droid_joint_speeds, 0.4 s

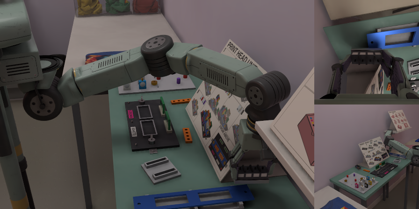R joints 13 109 96 67 76 100 33, 668 -420 76, 8 16 -98, -93 38 -2, 78. Torso joints 618. Base. Camera 182 -994 644, 33 82 -47, 93 -38 -1

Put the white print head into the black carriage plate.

[-0.53, 0.12, -0.31, 1.17, -0.08, -0.14, 0.13, 0.43, 0.000, 0.000, 0.000, 0.000]
